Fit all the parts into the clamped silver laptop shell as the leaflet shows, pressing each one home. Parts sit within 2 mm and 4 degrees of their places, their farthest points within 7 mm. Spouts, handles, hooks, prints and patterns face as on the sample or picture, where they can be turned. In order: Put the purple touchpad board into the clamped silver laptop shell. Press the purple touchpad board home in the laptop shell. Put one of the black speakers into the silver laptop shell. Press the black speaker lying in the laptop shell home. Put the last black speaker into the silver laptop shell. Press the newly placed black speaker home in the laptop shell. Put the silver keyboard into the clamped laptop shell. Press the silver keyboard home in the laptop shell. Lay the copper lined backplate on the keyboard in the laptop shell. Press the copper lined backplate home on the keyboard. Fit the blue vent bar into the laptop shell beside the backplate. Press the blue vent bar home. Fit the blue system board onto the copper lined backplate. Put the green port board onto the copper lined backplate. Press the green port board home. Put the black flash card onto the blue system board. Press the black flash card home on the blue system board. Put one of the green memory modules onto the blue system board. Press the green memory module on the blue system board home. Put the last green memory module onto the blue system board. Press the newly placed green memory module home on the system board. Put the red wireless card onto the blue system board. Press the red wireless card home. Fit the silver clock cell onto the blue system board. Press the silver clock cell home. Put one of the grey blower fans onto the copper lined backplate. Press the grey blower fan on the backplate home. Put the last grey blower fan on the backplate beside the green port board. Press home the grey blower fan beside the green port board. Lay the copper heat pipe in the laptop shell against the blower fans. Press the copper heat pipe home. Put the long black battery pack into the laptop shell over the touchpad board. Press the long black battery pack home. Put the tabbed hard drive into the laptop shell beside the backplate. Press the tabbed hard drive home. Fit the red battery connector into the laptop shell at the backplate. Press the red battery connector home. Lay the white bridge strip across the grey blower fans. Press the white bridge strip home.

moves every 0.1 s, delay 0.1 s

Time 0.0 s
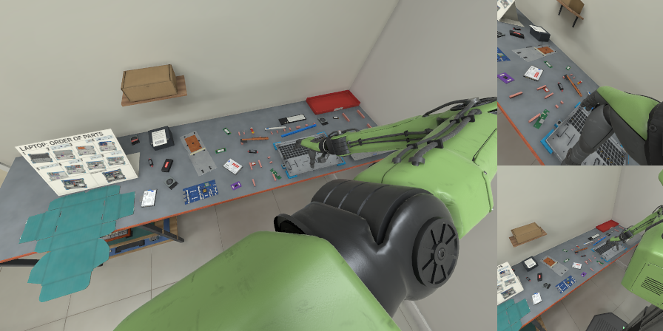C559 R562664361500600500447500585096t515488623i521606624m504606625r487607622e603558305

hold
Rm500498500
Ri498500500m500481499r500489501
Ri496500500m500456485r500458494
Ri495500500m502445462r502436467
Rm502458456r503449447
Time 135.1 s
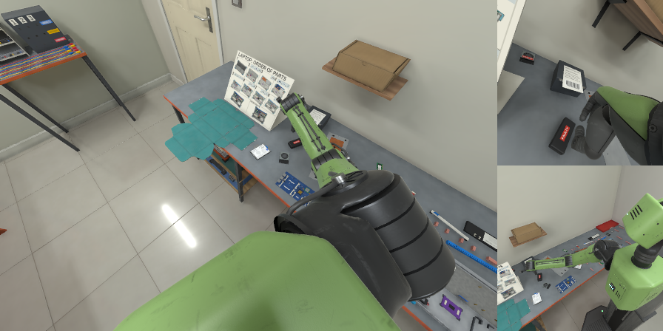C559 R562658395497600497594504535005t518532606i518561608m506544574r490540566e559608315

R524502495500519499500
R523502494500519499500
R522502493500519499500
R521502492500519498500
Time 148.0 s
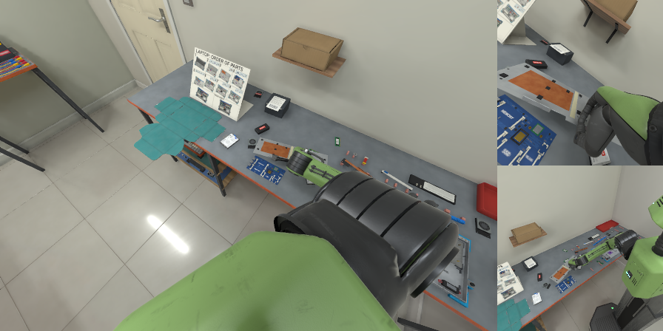C559 R548663350500600506545494589000t517540606i519552608m506545563r490543556e593607275

B429504434
R500499499 B427505434
B429504436
B432504439
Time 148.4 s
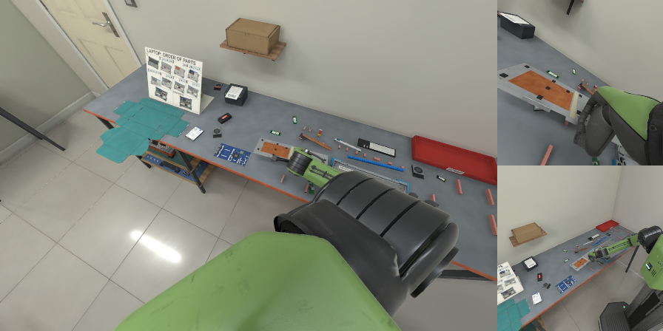C559 R548663350500600506545494589000t517540606i519552608m506545563r490543556e589607281

B437504443
B443503447
B450503455
B459502464
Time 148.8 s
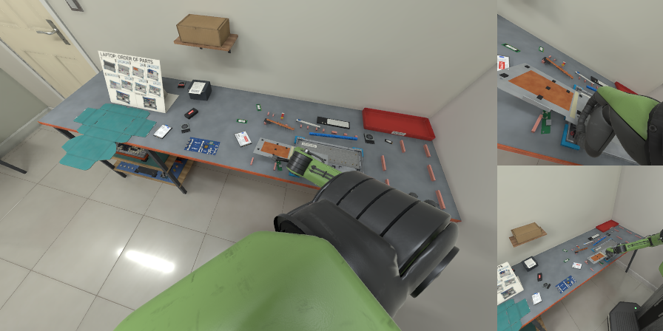C559 R547663350500600507545494589000t517540606i519552608m506545563r490543556e592607276

B469501473
R497500502 B480501483
R496500503 B490501491
hold
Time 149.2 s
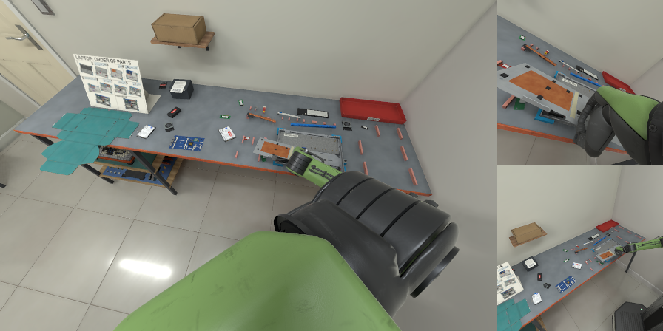C559 R547663350500600507545494589000t517540606i519552608m506545563r490543556e592607277

hold
hold
hold
hold
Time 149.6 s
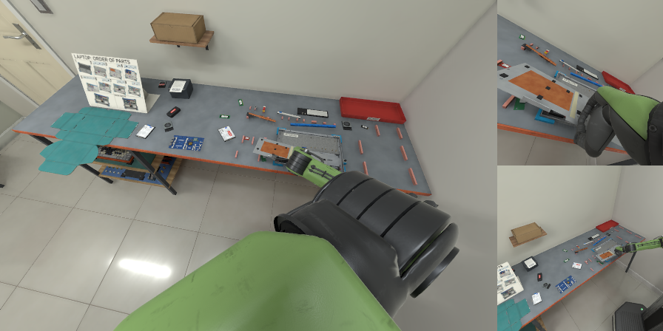C559 R547663350500600506545494589000t517540606i519552608m506545563r490543556e592607276

hold
hold
R510501504502500499500
R523502508503499498500
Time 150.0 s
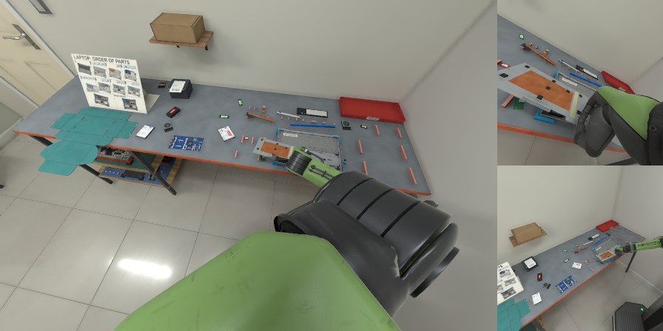C559 R549663351500600507545494589000t517540606i519552608m506545563r490543556e594606276

R536503513505498497500
R542501517506497497500
R544498521505497497500
R540495523505496497500
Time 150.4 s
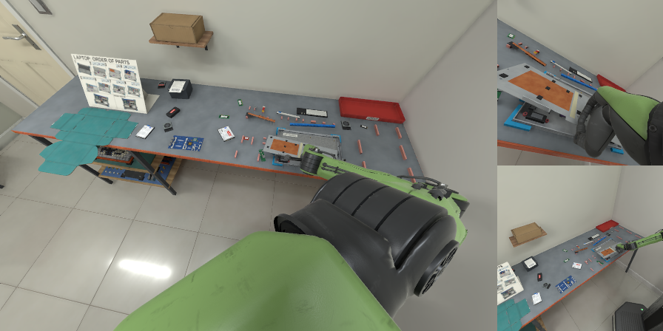C559 R564664357504599514542486590000t517540606i519552608m506545563r490543556e603589283

R536492525504496498500
R532488527504496499500
R528486530503496499500t504520487i505480481
R523484532503495500500
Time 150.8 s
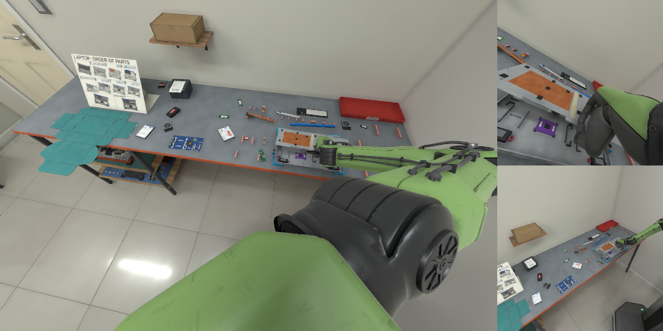C559 R578660368505598519536480591000t517540606i519552608m506545563r490543556e606570295

R517482535502495500500
R511481535502495501500
R506483531
R503487523501498501500
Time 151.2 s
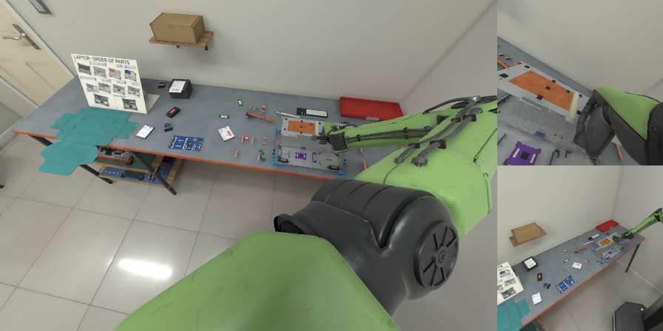C559 R584653382502598522530479593000t517540606i519552608m506545563r490543556e601555309

R499492514
hold
hold
hold
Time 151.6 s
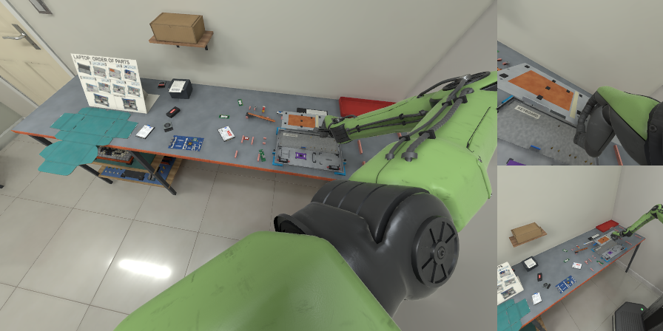C559 R583651386501598522529479593000t517540606i519552608m506545563r490543556e598552313

hold
R500503500e501504499
R500510500e500511499
R500518500e500518500
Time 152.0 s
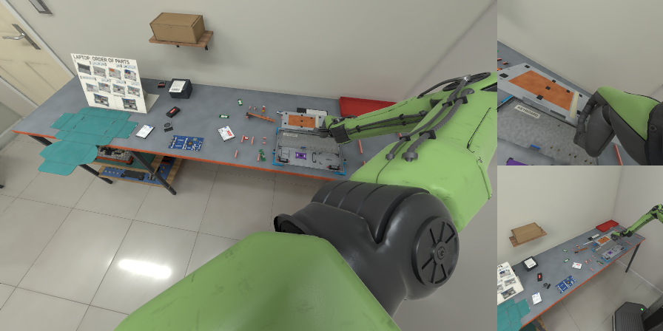C559 R584651386502598522529479593000t517540606i519552608m506545563r490543556e599552312

R500525500e497520503
R499530500e492517511
R499528501e493518509
R499527501e497521504
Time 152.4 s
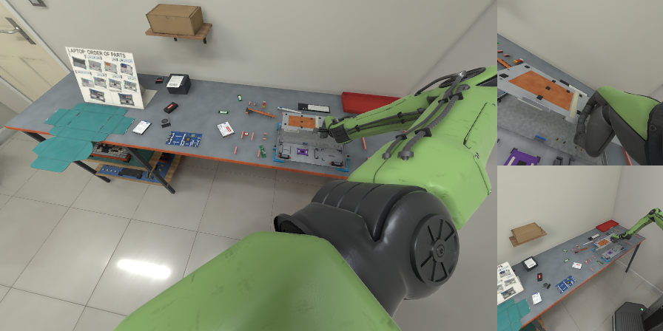C559 R583652385502598520530480593000t517540606i519552608m506545563r490543556e596550315

R500526501e500523500
R500525500e501524499
R499525501e501524499
R499526501e499523501
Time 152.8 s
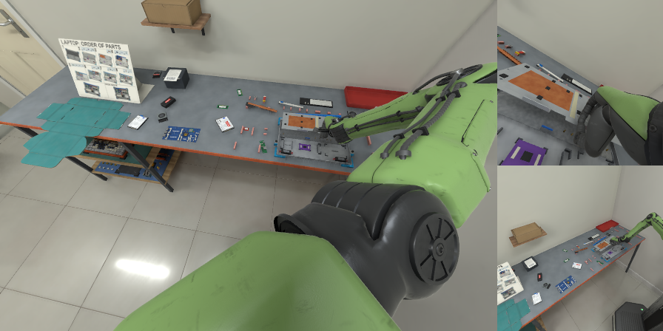C559 R584652386502598520530480593000t517540606i519552608m506545563r490543556e596549315

R499525501e503525497
R500520500e510531488
R500512500e509523489
hold
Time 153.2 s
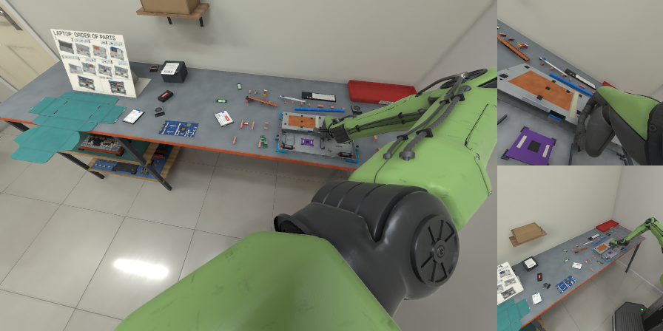C559 R584651386502598522530479593000t517540606i519552608m506545563r490543556e598552313

R499498500
hold
hold
hold
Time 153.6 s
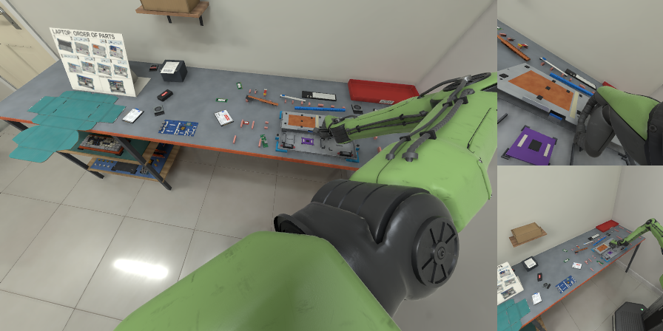C559 R584651386502598522529478593000t517540606i519552608m506545563r490543556e599552312

R499500500500499501500
hold
R499500500500500501500
R500500500500500501500
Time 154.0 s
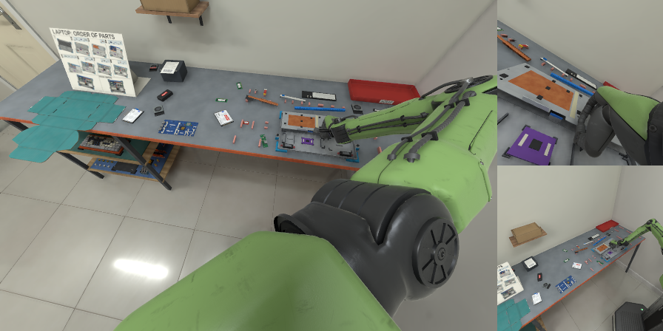C559 R583651386500598522529479593000t517540606i519552608m506545563r490543556e599553312

hold
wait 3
R499499500
hold
R499499500
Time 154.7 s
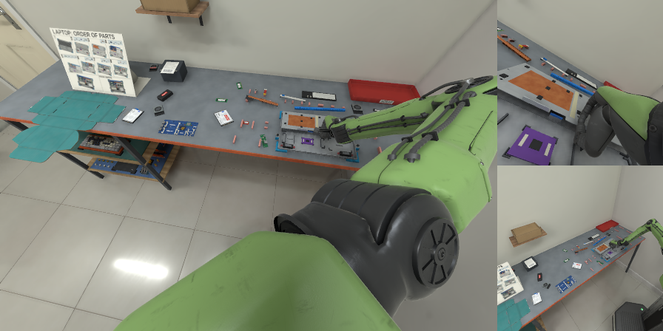C559 R583651386500598522529479593000t517540606i519552608m506545563r490543556e599553311

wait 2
R500501500
R500507500e498505503
R500512500e498510503
R499512500500500500500e499511502
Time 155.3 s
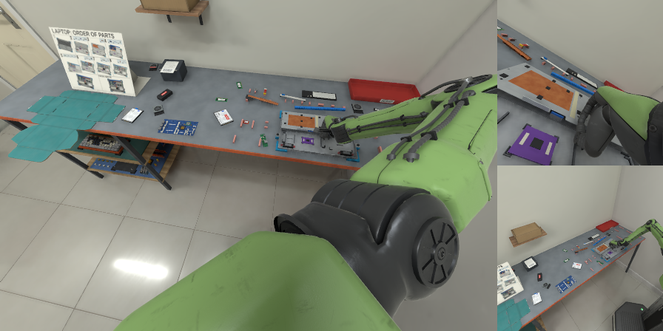C559 R583651386500598521529480594000t517540606i519552608m506545563r490543556e599552312

Re500506500
hold
hold
Rt505520488i506479480
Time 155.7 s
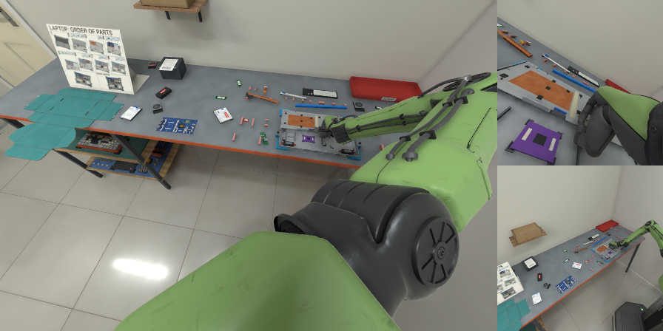C559 R583651386500598521529480594000t517540606i519552608m506545563r490543556e599552312

R500500500
Rt504514492i504484487
Rt501504498i501495497
Rt500499500i500501500
Rt500498500i500502500
